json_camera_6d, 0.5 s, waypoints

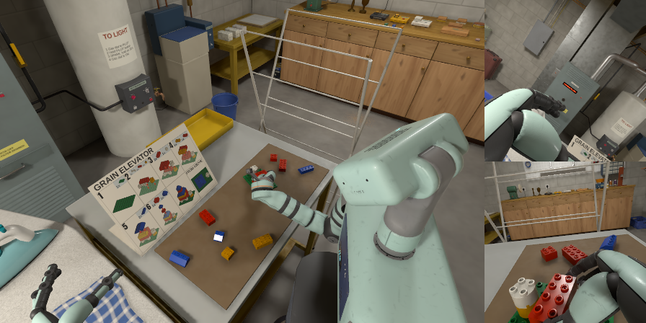R 81 60 1180, -39 1 92, 85 -36 37, 41, tips 14 1 105, 14 72 105, 5 38 52. L -235 167 412, 7 -57 82, 100 1 -8, 81, tips 13 10 103, 18 -89 104, 3 -89 105. Base. Camera 893, -1 -74 -68
{"right": {"position": [0.081, 0.060, 1.180], "rotation": [-0.338, -0.932, -0.130, 0.855, -0.361, 0.372], "gripper": 0.041, "thumb": [0.014, 0.001, 0.105], "index": [0.014, 0.072, 0.105], "middle": [0.005, 0.038, 0.052]}, "left": {"position": [-0.235, 0.167, 0.412], "rotation": [-0.033, -0.819, -0.573, 0.997, 0.014, -0.079], "gripper": 0.081, "thumb": [0.013, 0.010, 0.103], "index": [0.018, -0.089, 0.104], "middle": [0.003, -0.089, 0.105]}, "base": [0.000, 0.000, 0.000]}

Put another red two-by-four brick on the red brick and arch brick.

{"right": {"position": [0.081, 0.075, 1.194], "rotation": [-0.339, -0.932, -0.127, 0.855, -0.362, 0.372], "gripper": 0.026, "thumb": [0.016, 0.045, 0.095], "index": [0.017, 0.032, 0.093], "middle": [0.005, 0.038, 0.053]}, "left": {"position": [-0.235, 0.166, 0.412], "rotation": [-0.037, -0.818, -0.575, 0.997, 0.010, -0.078], "gripper": 0.081, "thumb": [0.013, 0.010, 0.103], "index": [0.018, -0.089, 0.104], "middle": [0.003, -0.089, 0.105]}, "base": [0.000, 0.000, 0.000]}
